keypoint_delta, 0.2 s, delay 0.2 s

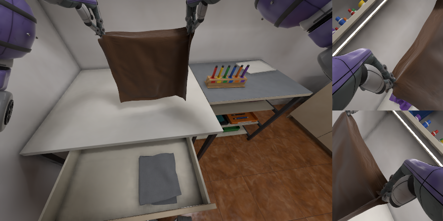R 98 114 526, -5 94 33, -73 -26 63, 0, tips 14 41 123, 22 50 125, 3 49 126, -13 47 122. L -245 115 484, -4 94 34, -38 30 -87, 0, tips 16 -46 123, 26 -51 126, 6 -47 124, -10 -44 55. Base. Head 0 49. Camera 1327, 0 75 66, 100 0 0

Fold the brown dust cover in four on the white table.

R504501502502501499502501499t508542473i497474485m503485491r500500500 L496501500499500500499500501t506460472i489526486m497519486r500501500 B500500500
